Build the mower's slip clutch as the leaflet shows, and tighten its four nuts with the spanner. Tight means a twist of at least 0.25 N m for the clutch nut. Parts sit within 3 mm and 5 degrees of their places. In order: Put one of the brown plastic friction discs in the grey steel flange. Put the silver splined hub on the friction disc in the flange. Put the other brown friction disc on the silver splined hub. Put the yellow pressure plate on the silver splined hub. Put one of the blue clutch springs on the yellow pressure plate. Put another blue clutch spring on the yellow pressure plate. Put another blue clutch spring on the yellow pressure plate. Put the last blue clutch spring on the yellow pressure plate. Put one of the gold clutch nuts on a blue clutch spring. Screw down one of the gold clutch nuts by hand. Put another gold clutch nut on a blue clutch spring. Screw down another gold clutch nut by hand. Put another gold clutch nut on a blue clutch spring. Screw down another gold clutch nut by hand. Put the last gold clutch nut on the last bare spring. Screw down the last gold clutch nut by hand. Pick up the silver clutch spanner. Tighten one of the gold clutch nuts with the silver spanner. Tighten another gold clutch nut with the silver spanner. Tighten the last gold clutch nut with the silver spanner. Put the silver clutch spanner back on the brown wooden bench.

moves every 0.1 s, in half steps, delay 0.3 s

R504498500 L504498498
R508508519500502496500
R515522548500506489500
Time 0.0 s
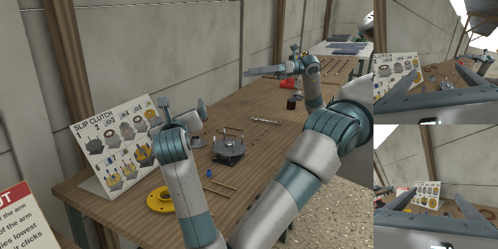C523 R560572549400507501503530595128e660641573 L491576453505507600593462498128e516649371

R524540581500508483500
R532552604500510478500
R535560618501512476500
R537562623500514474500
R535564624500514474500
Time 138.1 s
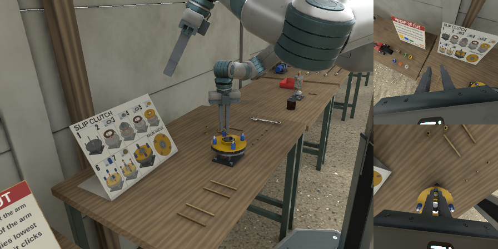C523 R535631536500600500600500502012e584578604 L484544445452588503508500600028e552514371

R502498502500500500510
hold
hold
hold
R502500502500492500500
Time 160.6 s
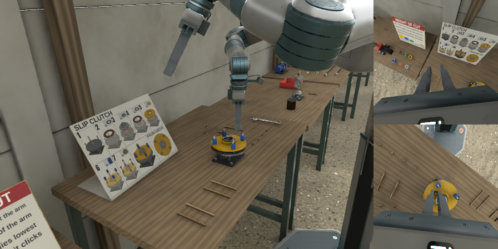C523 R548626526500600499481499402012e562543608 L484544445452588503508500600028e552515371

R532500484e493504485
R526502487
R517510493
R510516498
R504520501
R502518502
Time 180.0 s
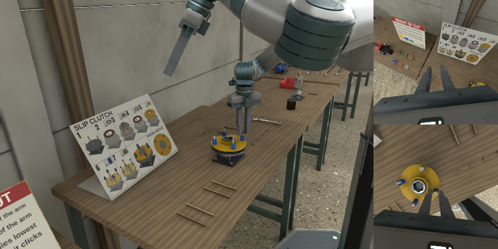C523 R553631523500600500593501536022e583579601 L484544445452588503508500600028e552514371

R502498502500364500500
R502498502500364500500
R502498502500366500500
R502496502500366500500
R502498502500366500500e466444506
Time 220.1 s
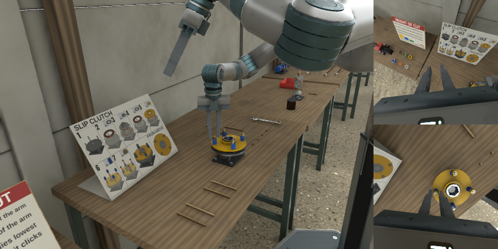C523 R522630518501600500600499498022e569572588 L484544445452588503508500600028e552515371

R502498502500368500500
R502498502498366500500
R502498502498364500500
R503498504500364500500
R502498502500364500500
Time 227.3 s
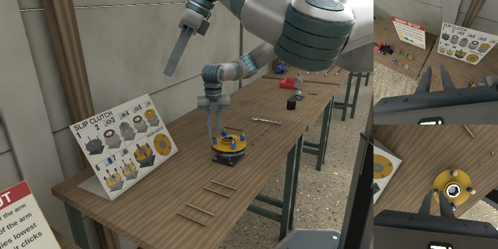C523 R522631518501600500600499498022e569572588 L484544445452588503508500600028e552514371

R504498501500368500500
R502498502500366500500
R502498502498364500500
R502498502500364500500
R503498504500364500500
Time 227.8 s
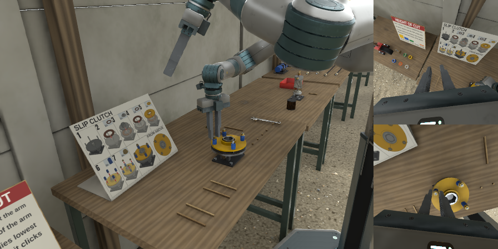C523 R522631518501600500578499563022e565564591 L484544445452588503508500600028e552514371

R502498502500366500500
R502498502500366498500
R502498502500366498500
R502498502500364498500
R502496502498364500500
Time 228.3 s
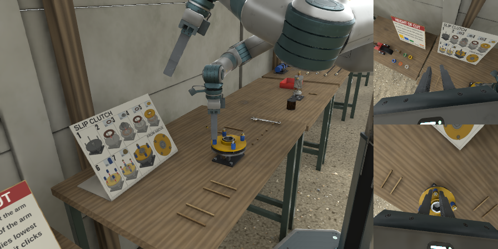C523 R522631518500600501489499599022e560555593 L484544445452588503508500600028e552514371

R502496502498364500500
R502498502498364500500
R502498502500364500500
R504498501500366500500
R502498502500366500500
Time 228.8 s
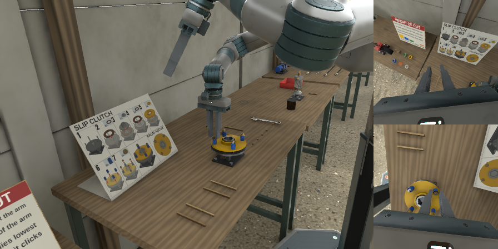C523 R522631518500600501410499543022e557547594 L484544445452588503508500600028e552514371

R502498500500364498500
R502498502500364500500
R502498502500364500500
R502498502500364500500
R502498502500364500500
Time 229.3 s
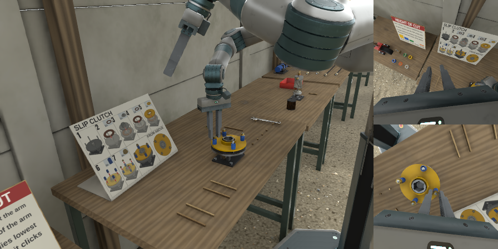C523 R522631518499600500410500456022e554542594 L484544445452588503508500600028e552514371

R502498500500364500500e486466488
R504498501500366500500
R502496500500372500500
R502498502500410500500
R502498502500452500500
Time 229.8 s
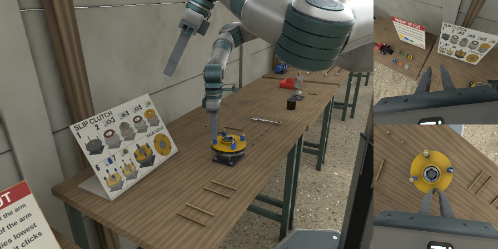C523 R522631518500600499500499400022e551534592 L484544445452588503508500600028e552514371

hold
hold
hold
R502498502500500500487
hold
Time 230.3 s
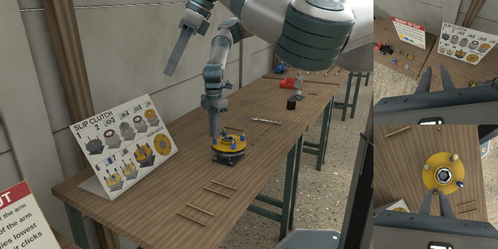C523 R522631518500600499548499412022e550531592 L484544445452588503508500600028e552514371

hold
hold
R502498502500508500496
R502498502500546500500
R502498502500588500500
R502498502500620500500
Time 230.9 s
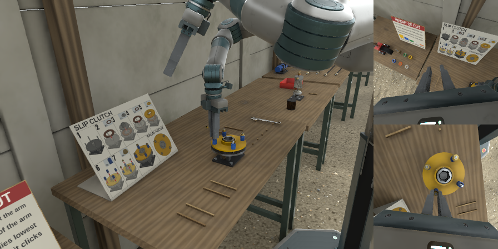C523 R522631518500600500547500412012e550531592 L484544445452588503508500600028e552514371

R502498502500632500500
R502498502500634500500
R502498502500636500500
R502498502500636502500
R502498502500636502500
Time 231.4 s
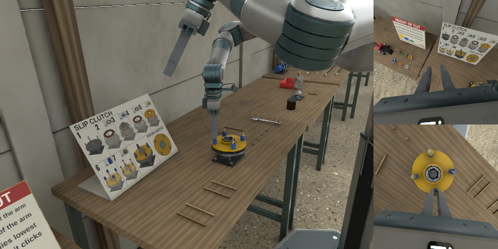C523 R522631518500600500470500405012e552536593 L484544445452588503508500600028e552514371

R502498502500636502500
R502498502500636500500
R502498502498636500500
R502498502498634500500
R502498502500634502500
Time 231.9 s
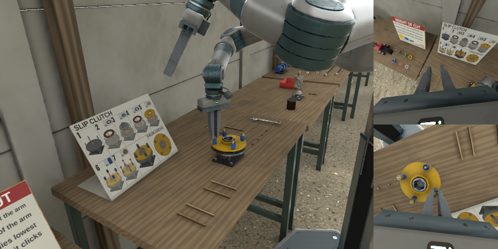C523 R522631518500600501403500475012e555543593 L484544445452588503508500600028e552514371

R502498502500636500500
R502498502500636500500
R502498502500636500500e513532496
R502498502500636502500
R502498502500636502500
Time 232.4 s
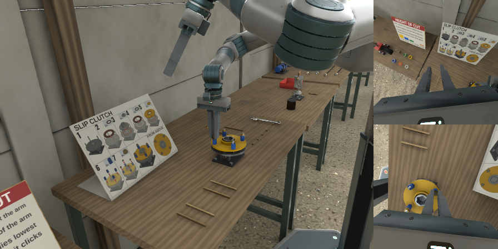C523 R522631518501600501427500568012e558551593 L484544445452588503508500600028e552514371

R502498502500636502500
R502498502500634500500
R502498502500634500500
R502498502500636500500
R502498502500636500500
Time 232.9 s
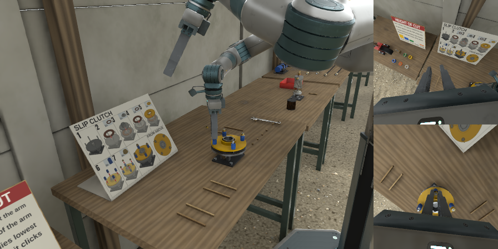C523 R522631518501600501519499598012e562558593 L484544445452588503508500600028e552514371

R502498502500636500500
R502498502500636502500
R502498502500628502500
R502498502500590500500
R502498502500548500500
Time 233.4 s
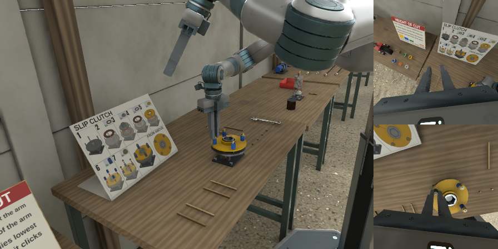C523 R522631518501600500593499537012e567568590 L484544445452588503508500600028e552514371

hold
hold
hold
R502498502500500500510
hold
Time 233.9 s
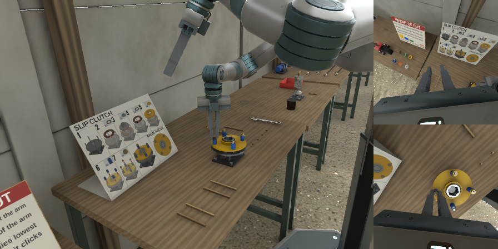C523 R522631518501600500600499497012e569572588 L484544445452588503508500600028e552514371

hold
hold
R502498502500492500500
R502498502500454500500
R502498502500412500500
R502498502500380500500
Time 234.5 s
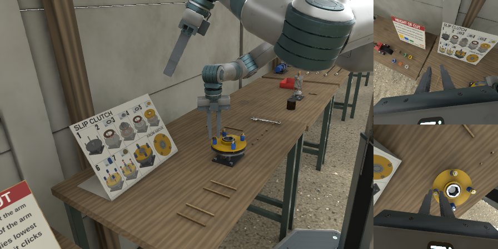C523 R522631518501600500600499497022e569572588 L484544445452588503508500600028e552514371

R502498502498368500500
R504498501498366500500
R503498504500364500500
R502498502500364500500
R502498502500364500500
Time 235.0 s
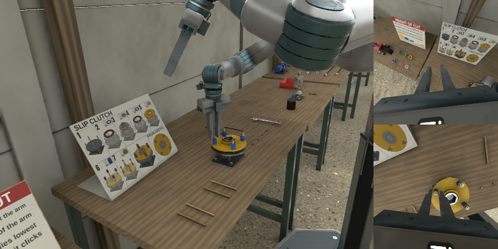C523 R522631518500600500578499563022e565564591 L484544445452588503508500600028e552514371

R502498502500366498500
R502498502500366498500
R502498502500364498500
R504498501500364500500
R502496502498364500500
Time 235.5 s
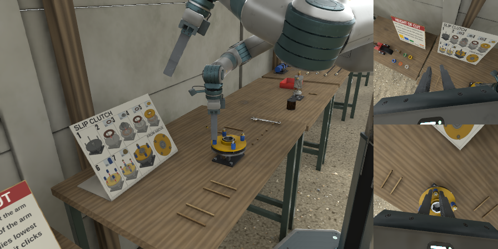C523 R522631518500600501489499599022e560555593 L484544445452588503508500600028e552514371

R502496502498364500500
R502498502500364498500
R502498502500366500500
R502498502500366500500
R502498502500364500500
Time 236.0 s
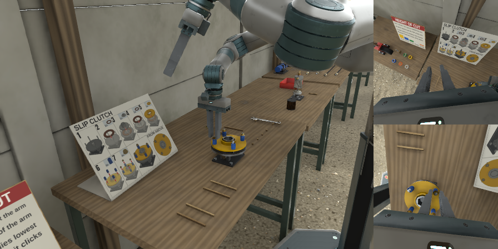C523 R522631518500600501410499543022e556547594 L484544445452588503508500600028e552514371

R502498502500364498500
R502498500500364500500
R502498500500366500500
R504498501500364500500e486466492
R502498502500364500500
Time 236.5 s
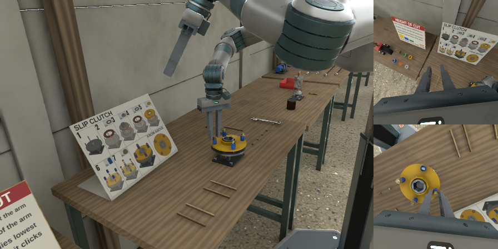C523 R522631518500600500415500447022e554540593 L484544445452588503508500600028e552514371

R502496502500364500500
R502498502500366500500
R502498502500372500500
R502498502500410500500
R502498502500452500500
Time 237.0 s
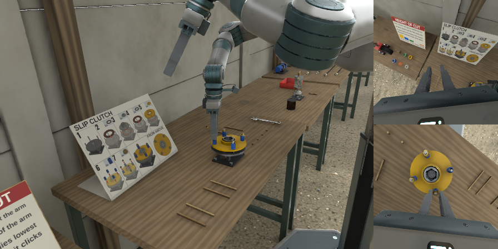C523 R522631518499600500499500400022e551533592 L484544445452588503508500600028e552514371

hold
hold
hold
R502498502500500500487
hold
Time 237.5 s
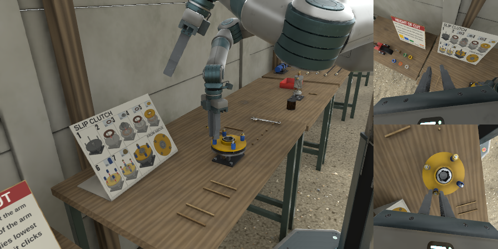C523 R522631518500600499548500412022e550531592 L484544445452588503508500600028e552514371

hold
hold
R502498502500508500496
R502498502500546500500
R502498502500590500500
R502498502500622500500
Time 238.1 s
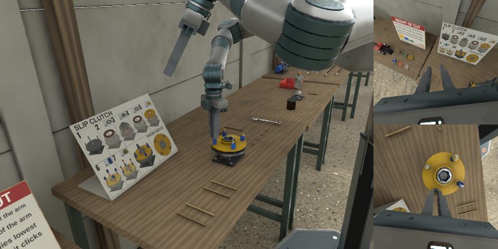C523 R522631518500600500548500412013e550531592 L484544445452588503508500600028e552514371

R502498502500634500500
R502498502500638500500
R502498502500638500500
R502498502500638500500
R502498502500638500500
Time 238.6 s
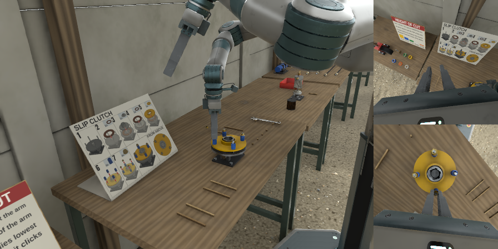C523 R522631518500600500478500402012e552536593 L484544445452588503508500600028e552514371

R502498502500640502500
R502498502500640502500e510528500
R502498502500640502500
R502498502498638502500
R502498502498638502500
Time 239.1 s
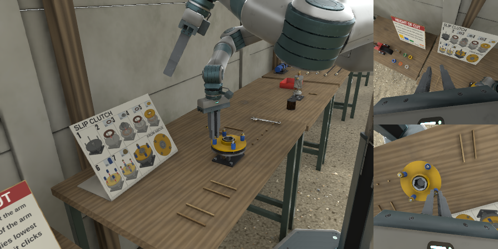C523 R522631518500600501405500469012e555543593 L484544445452588503508500600028e552514371

R502498502500638500500
R502498502500638500500
R502498502500638500500
R502498502500638502500
R502498502500638502500
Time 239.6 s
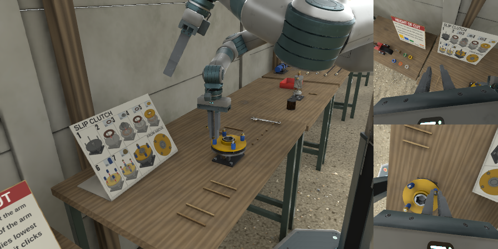C523 R522631518500600501424500565012e558550593 L484544445452588503508500600028e552514371

R502498502500638502500
R502498502500640500500
R502498502500640500500
R502498502500632500500
R502498502500592500500
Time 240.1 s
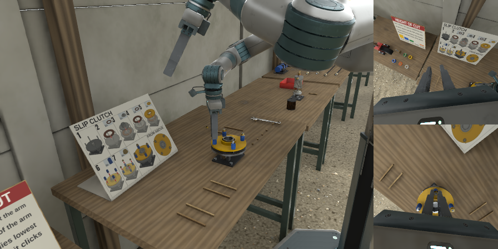C523 R522631518501600501516499599012e562559592 L484544445452588503508500600028e552514371

R502498502500548500500
hold
hold
hold
R502498502500502500510
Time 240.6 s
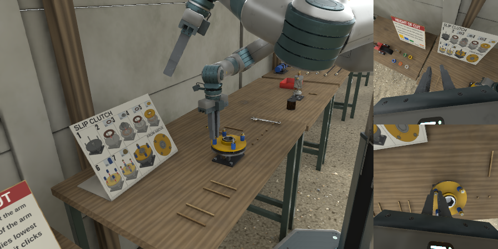C523 R522631518501600500577499564012e565565591 L484544445452588503508500600028e552514371

R502496502
hold
hold
R504498501500492502500
R502498502500458502500
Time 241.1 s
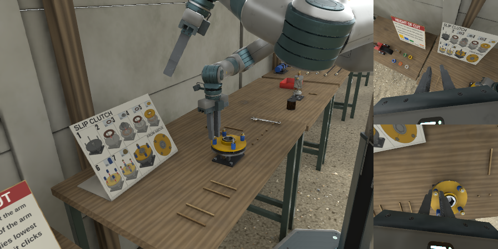C523 R522631518501600500578499563022e565565591 L484544445452588503508500600028e552514371

R502498502500420500500
R502498502500392500500
R502498502500382500500
R502498502500380500500
R502498502500380500500
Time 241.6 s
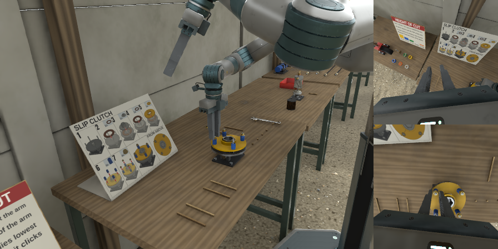C523 R522631518501600501557499582022e563561592 L485544445452588503508500600028e552514371

R504498501500378498500
R502498502500378498500
R502498502500378498500
R502498502498386500500
R502498502498418500500
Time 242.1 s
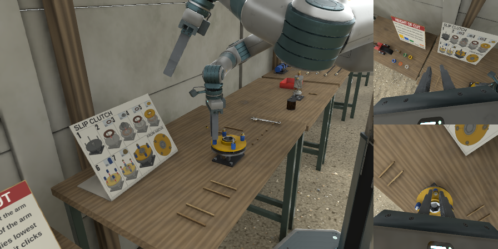C523 R522631518500600501472499596022e559554593 L484544445452588503508500600028e552514371

hold
R502498502500486500500
hold
hold
R503472504500498500500e492480503
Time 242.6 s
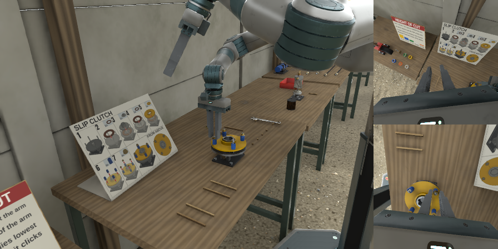C523 R522631518500600501421500561022e557549594 L484544445452588503508500600028e552514371

R500448512500494500500
R497444539500490500500
R494462572500486500500
R492486605500486500500
R489500626500486500500
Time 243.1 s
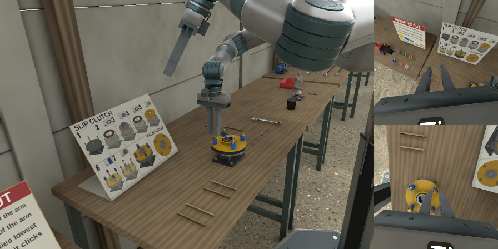C523 R522625519500600501418499558022e556545596 L484544445452588503508500600028e552514371

R492514633500484500500
R496522633500480500500
R500528632500476500500
R502532632500476500500
R504534629500476500500
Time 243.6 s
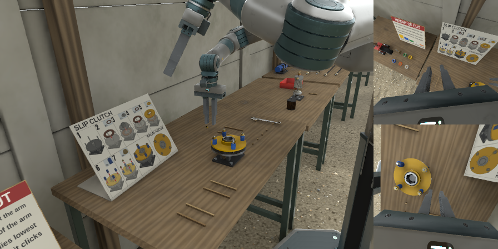C523 R520625544500600501412499548022e565541614 L484544445452588503508500600028e552514371

R504536629500476500500
R504536629500476500500
R502536632500478500500
R502538630500478500500e544492543
R502538630502478500500
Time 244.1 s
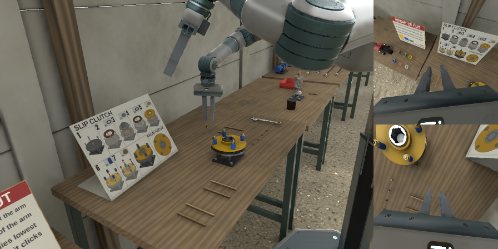C523 R520633572500600500405500531022e578540630 L485544445452588503508500600028e552514371

R502536628502478500500
R501534624500480502500
R501528603500482502500
R502520581500486502500
R500510545
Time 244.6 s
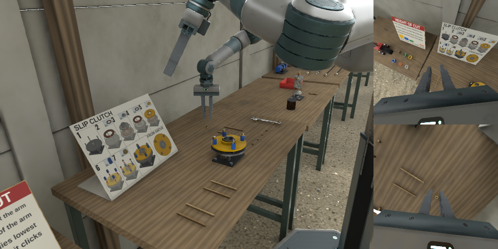C523 R520641600500600500401500515022e588539638 L484544445452588503508500600028e552515371

R501504520
R501500504
hold
hold
hold
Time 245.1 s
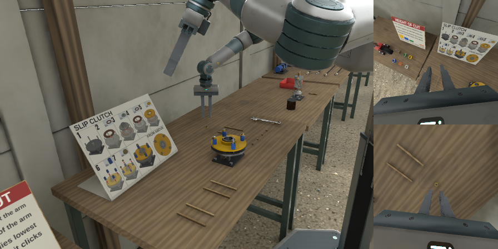C523 R520644611500600500400500509022e591539640 L484544445452588503508500600028e552515371

hold
R501498496
hold
hold
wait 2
R501506494500490500500
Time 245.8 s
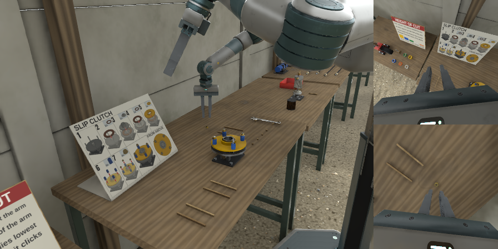C523 R520644610499600500400499509022e591539640 L485544445452588503508500600028e552515371

R502516489500480500500
R502526486500468500500
R501532484500462500500
R499532484500460500500
R499532484500460500500
R500528488500468500500
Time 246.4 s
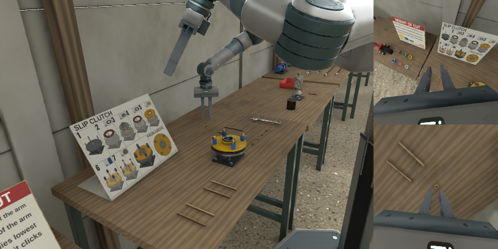C523 R520647609500600500400500499022e590540639 L485544445452588503508500600028e552515371

R501524492500476500500
R501524494
R501524496
R502518498
hold
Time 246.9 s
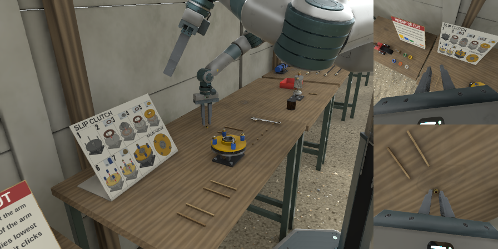C523 R519654606500600500404500472022e587544635 L484544445452588503508500600028e552515371

hold
hold
R504498499500500500478
hold
hold
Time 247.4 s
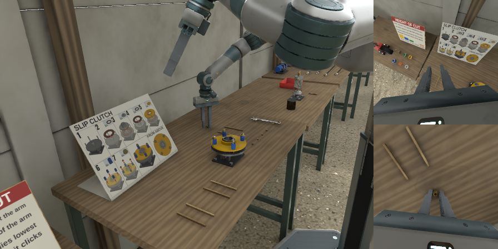C523 R519657606500600500404500471022e587546634 L484544445452588503508500600028e552515371

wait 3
R502468498500490500500
R501442496500480500500
R499422482500472500500
R500426465500470500500
R499440437500466500500e474474490
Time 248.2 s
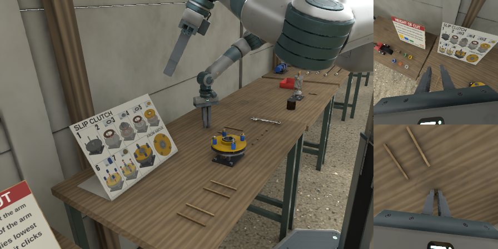C523 R519655606500600500405500469012e587544636 L484544445452588503508500600028e552515371

R498452415500460500500e462480478
R496460393500456500500
R494462381500454500500
R495460377500454500500
R495460375500454500500
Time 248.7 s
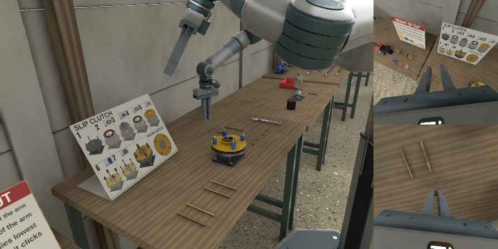C523 R518642595500600500416500446012e583537635 L485544445452588503508501600028e552515371

R495460375500456500500
R495460375500456498500
R495460375500456500500
R495460375500454500500
R497462375500454500500
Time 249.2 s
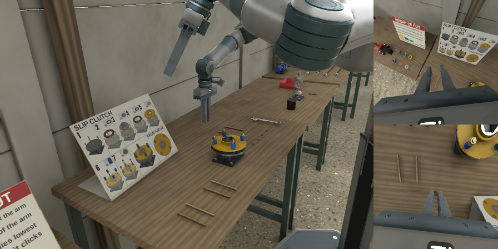C523 R517634569500600500439500421012e571536624 L485544445452588503508500600028e552515371

R495460377500454500500
R495460377498456500500e442482412
R496462383498458500500
R497468401498464500500
R499476425500472500500
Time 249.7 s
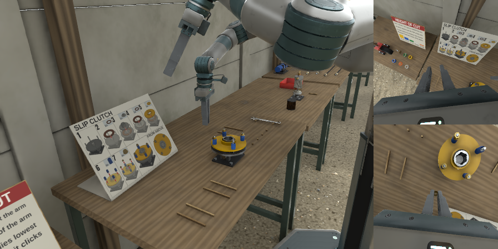C523 R515627544500600501466500406012e561535612 L484544445452588503508500600028e552515371

R500484455500484500500
hold
hold
hold
hold
